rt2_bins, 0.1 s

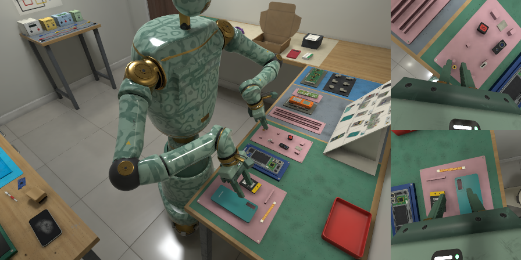R 472 -211 79, 50 2 -87, 4 -100 0, 50. L 371 182 36, 40 22 -89, 49 -87 1, 21. Base. Camera 629 -642 752, -48 57 -67, 79 61 -4

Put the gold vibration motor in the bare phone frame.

0 128 128 128 128 128 128 138 127 128 125 128 128 128 206 128 128 128
